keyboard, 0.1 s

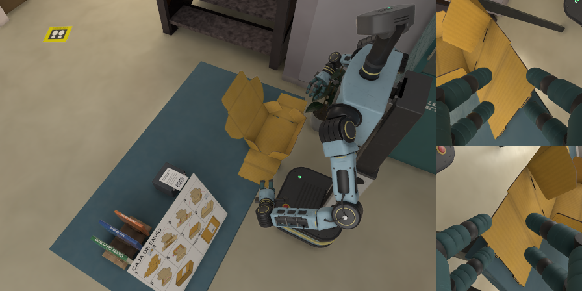R 468 1284 1147, -57 53 -62, -55 -81 -19, 30, tips 18 -23 131, 19 23 131, -19 23 131, -19 -23 131. L 181 1285 599, 18 53 83, 15 82 -56, 30, tips 19 23 131, 19 -23 131, -19 -22 131, -19 23 131. Base. Camera 2121, -3 84 54, 100 4 0

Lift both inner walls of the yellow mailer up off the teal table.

R> d4 f4 s1 i1 q2 j3 L> d3 f4 s4 i2 e1 j3
